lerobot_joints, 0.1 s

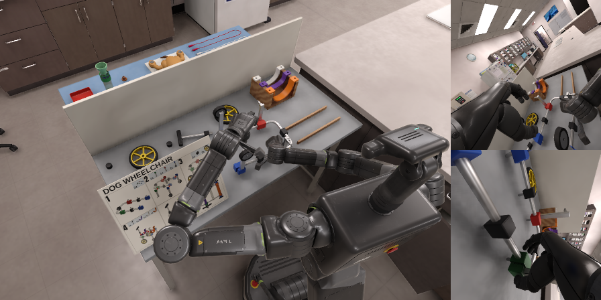R joints 49 2 -72 79 -4 -103 42, 501 -34 58, 5 -62 -79, 100 9 0, 57, tips 15 10 124, 23 82 125, 7 82 125, -10 40 64, -21 39 58. L joints 75 78 -52 128 93 -47 8, 408 196 392, 33 -31 -89, -63 63 -45, 57, tips 15 -11 125, 24 -83 125, 6 -83 126, -10 -41 66, -22 -39 60. Torso joints 389. Base. Camera -179 521 1179, 55 -22 -81, -33 -94 3
{"right_j1.pos": 49.3, "right_j2.pos": 1.6, "right_j3.pos": -72.3, "right_j4.pos": 78.6, "right_j5.pos": -4.2, "right_j6.pos": -102.8, "right_j7.pos": 42.2, "right_grip.pos": 59, "right_thumb_x.pos": 14.7, "right_thumb_y.pos": 10.2, "right_thumb_z.pos": 123.9, "right_index_x.pos": 23.3, "right_index_y.pos": 82.0, "right_index_z.pos": 125.1, "right_middle_x.pos": 6.6, "right_middle_y.pos": 82.3, "right_middle_z.pos": 125.0, "right_ring_x.pos": -9.6, "right_ring_y.pos": 39.5, "right_ring_z.pos": 63.7, "right_little_x.pos": -21.4, "right_little_y.pos": 39.3, "right_little_z.pos": 58.2, "left_j1.pos": 75.5, "left_j2.pos": 77.6, "left_j3.pos": -52.5, "left_j4.pos": 127.8, "left_j5.pos": 93.5, "left_j6.pos": -46.8, "left_j7.pos": 8.4, "left_grip.pos": 60, "left_thumb_x.pos": 15.2, "left_thumb_y.pos": -10.5, "left_thumb_z.pos": 124.5, "left_index_x.pos": 23.8, "left_index_y.pos": -82.7, "left_index_z.pos": 125.2, "left_middle_x.pos": 6.3, "left_middle_y.pos": -82.9, "left_middle_z.pos": 125.6, "left_ring_x.pos": -10.0, "left_ring_y.pos": -40.6, "left_ring_z.pos": 65.7, "left_little_x.pos": -21.6, "left_little_y.pos": -38.7, "left_little_z.pos": 59.6, "t1.pos": 389.4, "forward.pos": 0.0, "left.pos": 0.0, "turn_left.pos": 0.0}

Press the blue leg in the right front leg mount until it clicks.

{"right_j1.pos": 50.9, "right_j2.pos": -0.6, "right_j3.pos": -71.1, "right_j4.pos": 78.8, "right_j5.pos": -3.4, "right_j6.pos": -105.1, "right_j7.pos": 40.8, "right_grip.pos": 59, "right_thumb_x.pos": 14.8, "right_thumb_y.pos": 10.5, "right_thumb_z.pos": 123.9, "right_index_x.pos": 23.3, "right_index_y.pos": 81.8, "right_index_z.pos": 125.1, "right_middle_x.pos": 6.6, "right_middle_y.pos": 82.0, "right_middle_z.pos": 125.0, "right_ring_x.pos": -9.7, "right_ring_y.pos": 40.0, "right_ring_z.pos": 65.0, "right_little_x.pos": -21.5, "right_little_y.pos": 39.5, "right_little_z.pos": 59.5, "left_j1.pos": 78.9, "left_j2.pos": 72.3, "left_j3.pos": -53.3, "left_j4.pos": 128.9, "left_j5.pos": 86.4, "left_j6.pos": -54.6, "left_j7.pos": 17.3, "left_grip.pos": 59, "left_thumb_x.pos": 15.5, "left_thumb_y.pos": -10.9, "left_thumb_z.pos": 124.5, "left_index_x.pos": 23.8, "left_index_y.pos": -82.9, "left_index_z.pos": 125.2, "left_middle_x.pos": 6.3, "left_middle_y.pos": -83.0, "left_middle_z.pos": 125.6, "left_ring_x.pos": -10.0, "left_ring_y.pos": -40.7, "left_ring_z.pos": 65.3, "left_little_x.pos": -21.4, "left_little_y.pos": -38.6, "left_little_z.pos": 59.6, "t1.pos": 389.5, "forward.pos": 0.0, "left.pos": 0.0, "turn_left.pos": 0.0}
